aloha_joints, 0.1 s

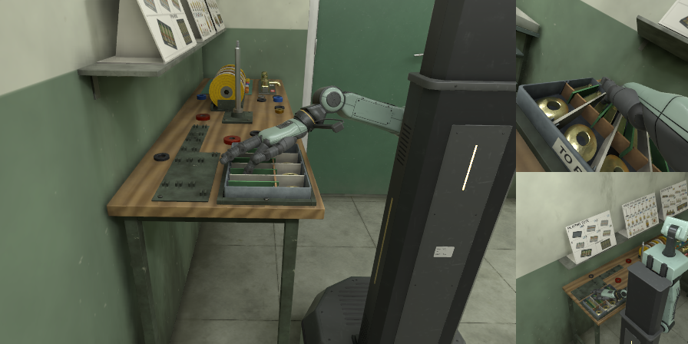R joints -97 -13 119 17 -56 -13, -50 439 4, -18 23 -96, -30 91 27, 13, tips 69 124 88, 33 127 148, 6 184 122, -23 174 117. Torso joints 672. Base. Camera -880 478 407, 90 -1 -43, 0 -100 2
[-1.689, -0.222, 2.080, 0.292, -0.975, -0.232, 0.11, 0.069, 0.124, 0.088, 0.033, 0.127, 0.148, 0.006, 0.184, 0.122, -0.023, 0.174, 0.117, 0.672, 0.000, 0.000, 0.000]

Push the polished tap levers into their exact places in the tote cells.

[-1.674, -0.217, 2.070, 0.297, -0.988, -0.244, 0.08, 0.069, 0.124, 0.088, 0.031, 0.122, 0.150, 0.006, 0.184, 0.122, -0.022, 0.173, 0.116, 0.672, 0.000, 0.000, 0.000]
